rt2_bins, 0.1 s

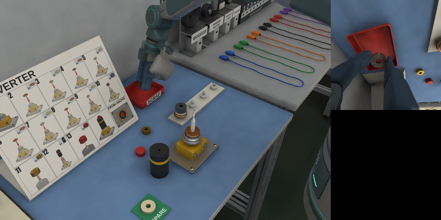R 727 -250 62, 16 21 -97, -66 75 5, 36. Base. Camera 334 632 748, 26 -73 -64, -94 -34 1

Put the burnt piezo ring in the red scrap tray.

0 129 127 127 128 128 128 177 128 128 128
